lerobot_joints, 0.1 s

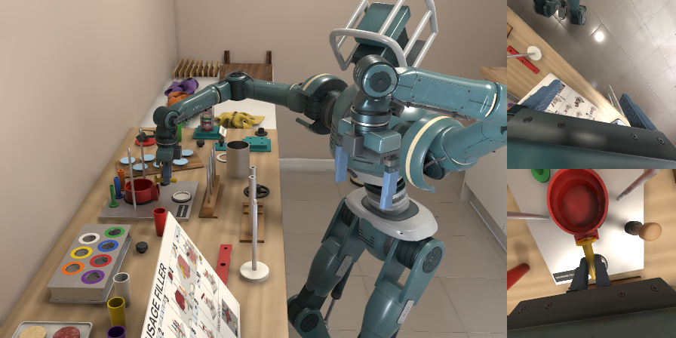R joints 90 70 -97 88 -92 81 51, 470 -450 83, 4 -3 -100, -54 -84 1, 13. L joints -21 129 44 92 -52 103 -152, 400 338 389, 0 0 -100, 0 100 0, 110. Torso joints 406. Base. Camera 1008 939 826, -48 -77 -43, -85 52 1
{"right_j1.pos": 89.6, "right_j2.pos": 70.3, "right_j3.pos": -96.8, "right_j4.pos": 87.9, "right_j5.pos": -92.1, "right_j6.pos": 81.5, "right_j7.pos": 50.8, "right_grip.pos": 12, "left_j1.pos": -21.0, "left_j2.pos": 129.1, "left_j3.pos": 43.7, "left_j4.pos": 91.8, "left_j5.pos": -52.2, "left_j6.pos": 102.8, "left_j7.pos": -151.8, "left_grip.pos": 100, "t1.pos": 405.9, "forward.pos": 0.0, "left.pos": 0.0, "turn_left.pos": 0.0}

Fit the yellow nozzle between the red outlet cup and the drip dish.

{"right_j1.pos": 89.0, "right_j2.pos": 70.1, "right_j3.pos": -97.0, "right_j4.pos": 87.8, "right_j5.pos": -92.2, "right_j6.pos": 80.8, "right_j7.pos": 50.7, "right_grip.pos": 0, "left_j1.pos": -21.0, "left_j2.pos": 129.1, "left_j3.pos": 43.7, "left_j4.pos": 91.9, "left_j5.pos": -52.2, "left_j6.pos": 102.8, "left_j7.pos": -151.8, "left_grip.pos": 100, "t1.pos": 405.9, "forward.pos": 0.2, "left.pos": -0.1, "turn_left.pos": 0.0}
